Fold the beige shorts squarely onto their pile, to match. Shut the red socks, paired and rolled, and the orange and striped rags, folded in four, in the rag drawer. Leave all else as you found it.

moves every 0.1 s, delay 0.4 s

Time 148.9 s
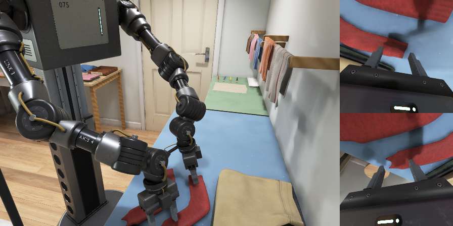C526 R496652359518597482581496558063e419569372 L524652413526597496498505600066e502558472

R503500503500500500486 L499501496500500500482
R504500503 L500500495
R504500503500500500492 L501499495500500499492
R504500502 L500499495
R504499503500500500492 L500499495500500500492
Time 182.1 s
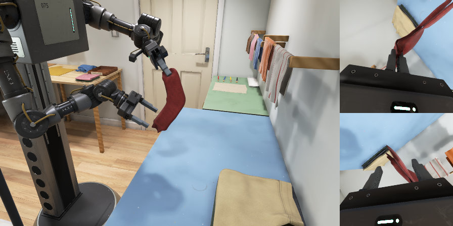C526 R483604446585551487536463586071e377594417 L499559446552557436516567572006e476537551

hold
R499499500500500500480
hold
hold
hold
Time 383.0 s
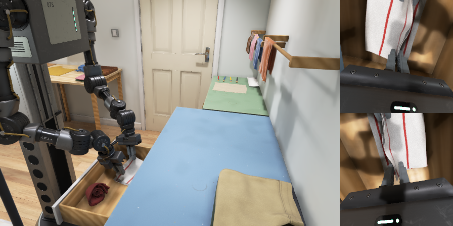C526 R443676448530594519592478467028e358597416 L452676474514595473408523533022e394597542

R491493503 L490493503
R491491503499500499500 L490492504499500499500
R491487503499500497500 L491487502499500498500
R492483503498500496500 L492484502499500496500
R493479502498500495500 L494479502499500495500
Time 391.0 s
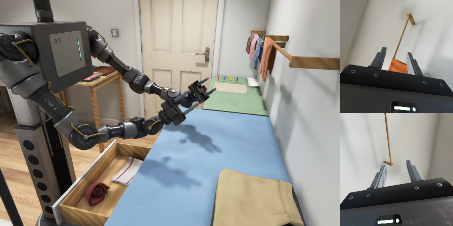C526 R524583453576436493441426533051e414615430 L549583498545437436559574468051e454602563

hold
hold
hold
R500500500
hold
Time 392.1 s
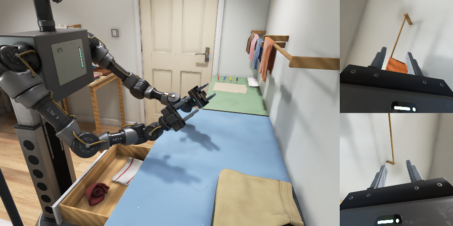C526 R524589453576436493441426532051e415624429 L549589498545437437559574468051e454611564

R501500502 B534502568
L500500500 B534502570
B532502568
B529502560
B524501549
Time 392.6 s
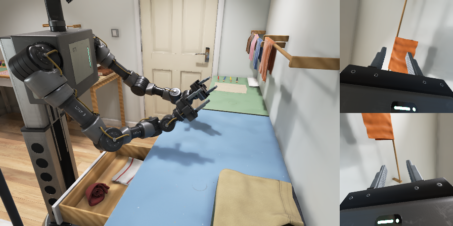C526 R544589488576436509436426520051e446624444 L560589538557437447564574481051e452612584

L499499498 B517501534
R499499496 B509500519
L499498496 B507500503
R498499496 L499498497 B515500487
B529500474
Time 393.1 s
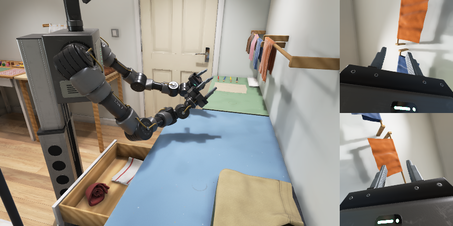C526 R557590526573436524433426506051e466624460 L561590578567437460567574494051e448611599

L506504499 B543499462
R507504500 B553498454
R504502498 L504502498 B557498451
B553498455
B546498460
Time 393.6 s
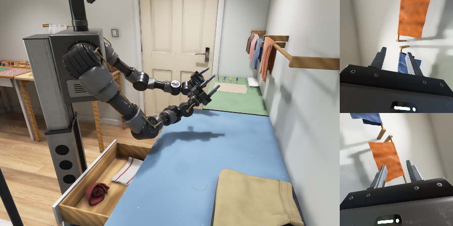C526 R563588526573436524433426506051e474624461 L568588578566437460567574494051e456611600

B534499471
R497498501 B518500485
R497498503 L496498503
L494496503
hold
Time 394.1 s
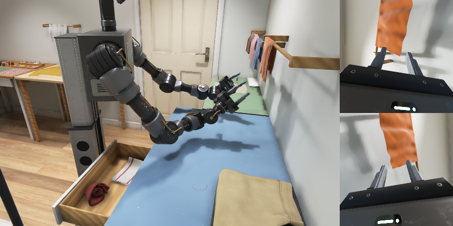C526 R597590499576436511435426518051e496624450 L611590549558437449565574483051e505611590

L501501499
hold
hold
hold
hold
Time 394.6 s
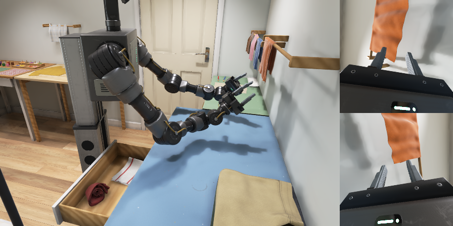C526 R598589497576436510435426519051e497624450 L613589547558437448565574482051e506611590

hold
hold
R507494503 L505494503
R513486505 L509487507
R517482506 L513482508
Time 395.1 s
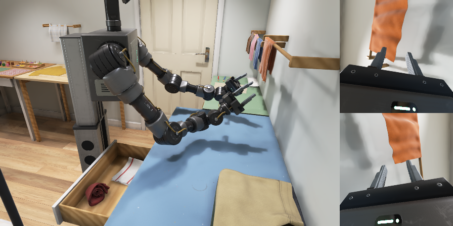C526 R598589497576436510435426519051e497624450 L613589547558437448565574482051e506611590

R517485505 L513485507
R515486503500499501500 L512485504
R513486501 L511486501
R511486498 L510487499
R511488497 L510488497
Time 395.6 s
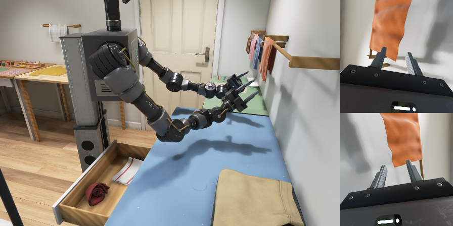C526 R603585499576436510435426519051e501621453 L616585549558437448564574482051e509609591

R511489497 L510489497
R511489497 L510489497
R509490497 L510489497
R508490497 L509490497
R505494498 L506494498
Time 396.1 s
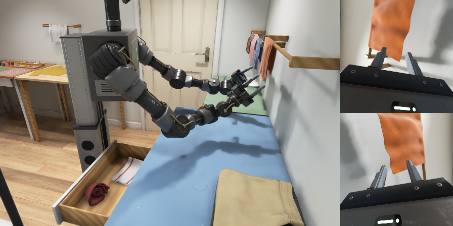C526 R610578499576436510436426518051e507616453 L622578549558437448564574482051e515602589

L502498499
hold
hold
hold
R500500500500500500485 L500500500500500500485
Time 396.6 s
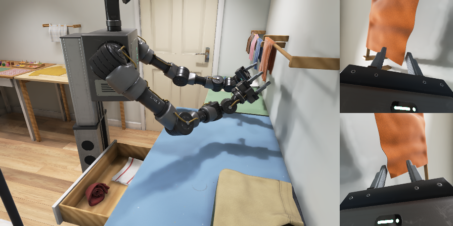C526 R614574498576436510436426518051e509614453 L626574548558437448564574482051e518598587

hold
hold
hold
hold
hold
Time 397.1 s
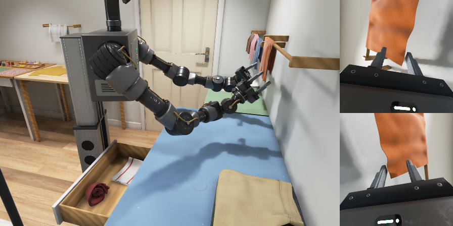C526 R614574498577436510436426518047e509613453 L626574548558437448564574482050e518598587

R499500500500500500490 L500500500500500500486
R499500500500500500490
R500500500500500500497
hold
R500499500500500500497
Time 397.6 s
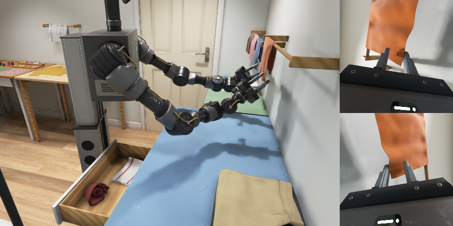C526 R614574498576436510436426518025e509613453 L626574548558437448564574482022e518598587

R500500500500500500497
hold
hold
hold
hold
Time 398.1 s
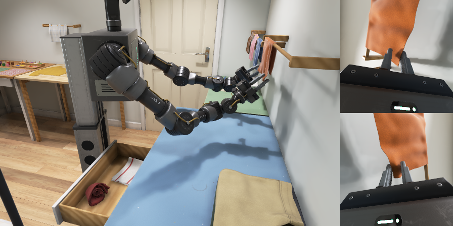C526 R614574498577436510436426518023e509613453 L626574548558437448564574482022e518598587

R499499500500500500490 L500499500500500500490
L500499500500500500490
hold
L499500500500500500497
hold
L500500500500500500503
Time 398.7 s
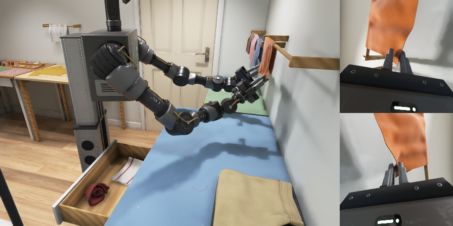C526 R614574498577436510436426518011e509614453 L626574548558437448564574482012e518598587

R500500500
R500500500500500500494 L500500500500500500495
R500500500500500500494 L499500500500500500495
R500500500500500500495 L499500500500500500495
hold
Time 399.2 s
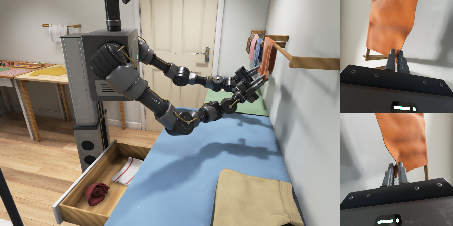C526 R614574498577436510436426518011e509614453 L626574548558437448564574482010e518598587

hold
hold
hold
hold
hold
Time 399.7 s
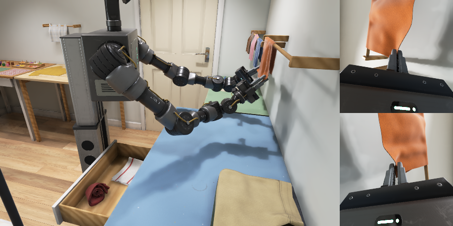C526 R614574498577436511436426518008e509613453 L626574548558437448564574482002e518598587

hold
hold
hold
hold
hold
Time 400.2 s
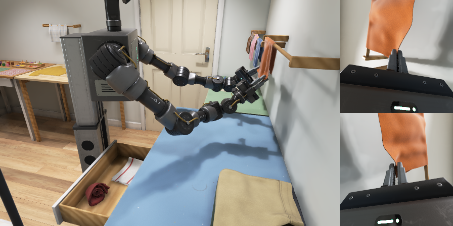C526 R614574498577437511436426518008e509613453 L626574548558437448564574482002e518598587

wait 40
R500500500500500500512
hold
hold
hold
hold
R499500500
R498500500500500500496
R498501500
R498501500500500500492
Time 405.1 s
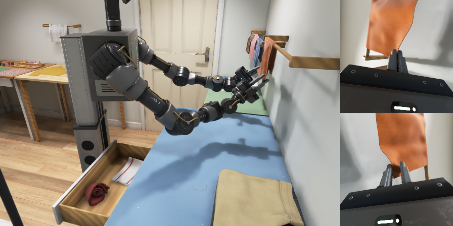C526 R614574498577437511436426518020e509613453 L626574548558437448564574482002e518598587

R498502500
R498502500500500500497
R498502501
R498501501500500500496
R498501501
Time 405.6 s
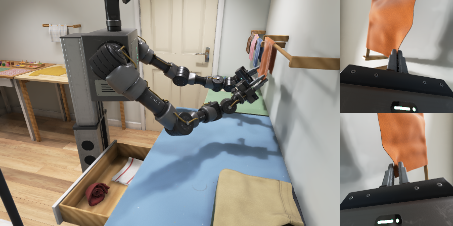C526 R613574498577437511436426518012e509614453 L626574548558437448564574482002e518598587

R498501500
R499501500
hold
R500500500500500500495
hold
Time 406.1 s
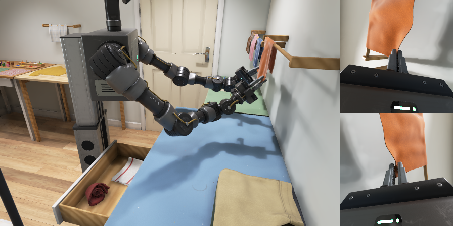C526 R612575498577437510436425518009e508615453 L626574548558437448564574482002e518598587

hold
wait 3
B497500500
B488500500
B475500501
B463500503
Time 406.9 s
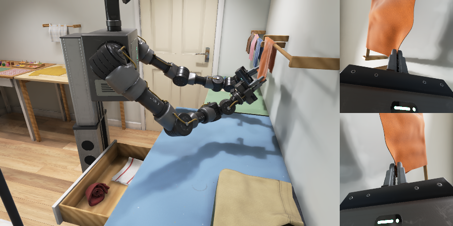C526 R612575498577437511436426518006e508615453 L626574548558437448564574482002e518598587

B453499505
B444499504
R498499501 L499499501 B438499502
B436500500
B437500500
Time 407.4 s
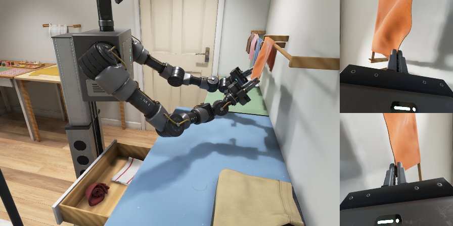C526 R601576497577437510436425519006e498615452 L615574547557437448564574481002e509598586

B440500500
B447499501
B455499501
B466500499
B479500498
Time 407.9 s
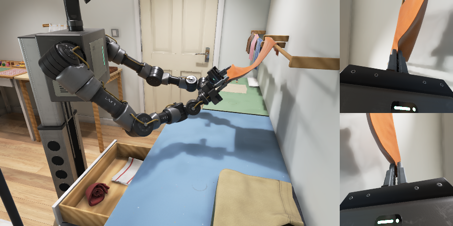C526 R564575496576436510436426518006e460615452 L578574546557437448564574481002e470598585

hold
hold
hold
hold
hold
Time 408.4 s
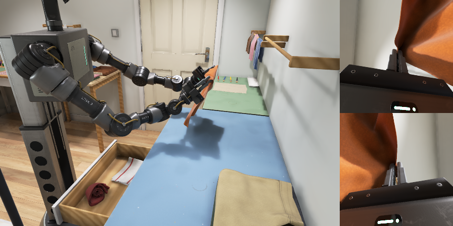C526 R548575497576436511436426518006e445615452 L562573547558437448565574482002e454598585

hold
hold
hold
hold
hold
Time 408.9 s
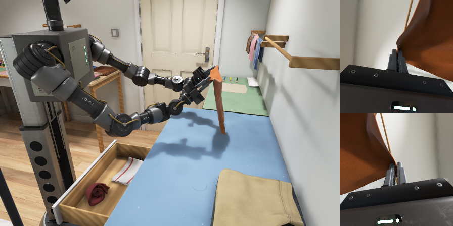C526 R548575497576436511436426518006e445615452 L562574547558437448564574482002e455598585

hold
hold
hold
hold
hold
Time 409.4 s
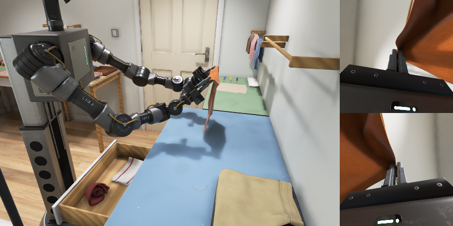C526 R549575497577437511436426518006e445615452 L563574547558437448564574482002e455598585

hold
hold
hold
hold
hold
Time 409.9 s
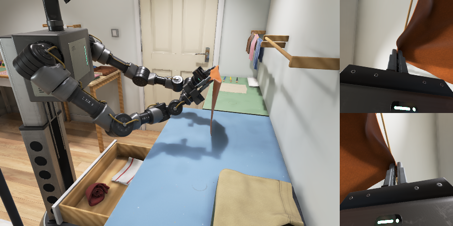C526 R549575497577437511436426518006e445615452 L563574547558437448564574482002e455598585

hold
hold
hold
hold
hold
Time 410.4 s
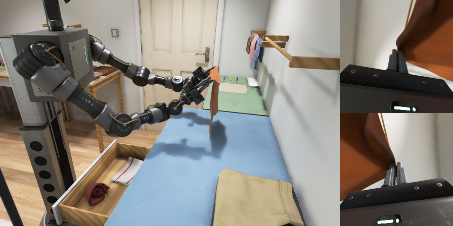C526 R549575497577437511436426518006e445615452 L563574547558437448564574482002e455598585

hold
hold
hold
hold
hold
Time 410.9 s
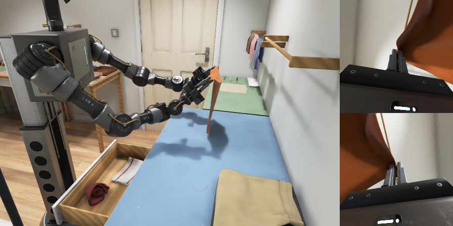C526 R549575497577437511436426518006e445615452 L563574547558437448564574482002e455598585

hold
hold
hold
hold
hold
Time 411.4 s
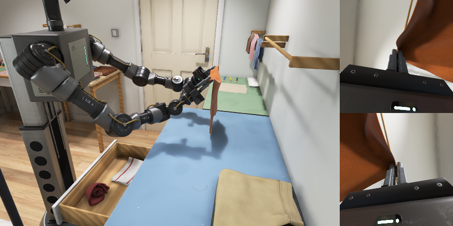C526 R549575497577437511436426518006e445615452 L563574547558437448564574482002e455598585

hold
hold
hold
hold
hold
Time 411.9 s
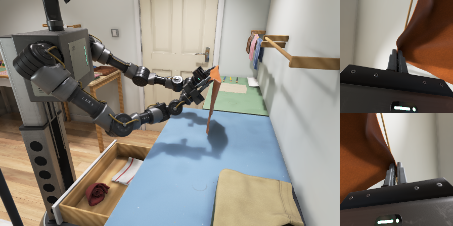C526 R549575497577437511436426518006e445615452 L563574547558437448564574482002e455598585

hold
hold
hold
hold
hold
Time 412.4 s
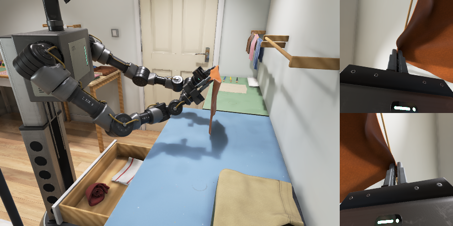C526 R549575497577437511436426518006e445615452 L563574547558437448564574482002e455598585

hold
hold
hold
hold
hold
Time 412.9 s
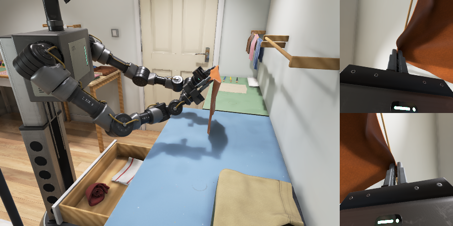C526 R549575497577437511436426518006e445615452 L563574547558437448564574482002e455598585

hold
hold
hold
hold
hold
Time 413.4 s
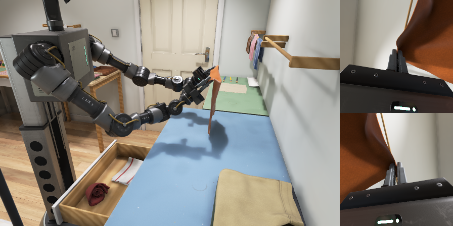C526 R549575497577437511436426518006e445615452 L563574547558437448564574482002e455598585

hold
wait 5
R496499494500498502500 L492499495500498502500e492507512
R491499488500496505500 L484499489500496505500
R488499484500495507500 L477500485500495506500
R487499484500495507500 L477499484500494507500
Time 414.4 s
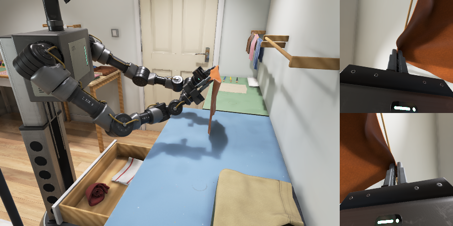C526 R549575497577437511436426518006e445615452 L563574547558437448564574482002e455598585

R488499484500495506500 L478500485500495507500
R489500485500494506500 L478501486500495506500
R489500485501494507500 L479501486500495506500
R489499485501495507500 L478500486500495506500
R488499485500495506500 L478499485500495506500
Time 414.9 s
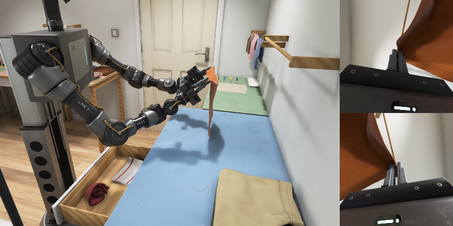C526 R544575491581444516442420514007e442618440 L555574541567443452558580487002e447605593

R488499485500495506500 L478500485500495507500
R489499485500495506500 L479500486500495507500
R489499485500494507500 L479499486500495506500
R489499484500494506500 L479500486501495506500
R488499484500495506500 L478500485501495506500
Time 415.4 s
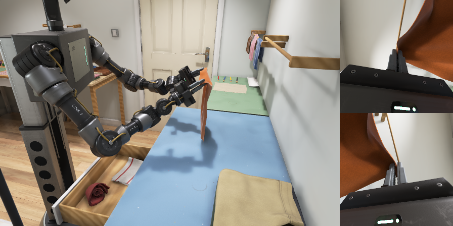C526 R539575483585453523450414509007e437621425 L544574534577451459550586491002e439612598

R488500485501495506500 L478500486500495506500
R488499486501495507500 L478500486500495507500
R488499485500495507500 L479500486500494507500
R488499485500495507500 L479499486500494506500
R488500485500494506500 L479499485500495506500
